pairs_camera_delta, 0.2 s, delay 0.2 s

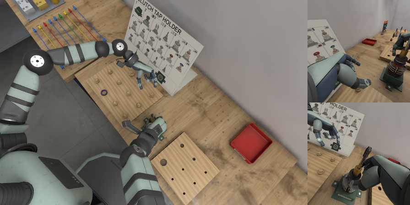R -3 78 735, -22 -4 97, 86 -48 17, 25, tips 12 13 104, 13 65 106, 6 37 58, -8 34 52. L -25 -73 798, 12 92 38, -99 14 -3, 31, tips 13 -9 104, 13 -70 105, 6 -36 62, -8 -34 56. Base. Camera 847, -3 -38 -93

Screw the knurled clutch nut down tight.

R: position x=+3 y=-1 z=+1 rotation rx=-1.1 ry=-16.2 rz=-40.4 grip=-1 thumb thumb_x=+0 thumb_y=+1 thumb_z=+0 index index_x=+0 index_y=+0 index_z=+0 middle middle_x=+0 middle_y=+0 middle_z=+4 ring ring_x=+0 ring_y=+0 ring_z=+4 | L: position x=+1 y=+1 z=-1 grip=-1 thumb thumb_x=+0 thumb_y=+0 thumb_z=+0 index index_x=+0 index_y=+0 index_z=+0 middle middle_x=+0 middle_y=+0 middle_z=+0 ring ring_x=+0 ring_y=+0 ring_z=+0 | base forward=+0 left=+0 turn_left=+0.0
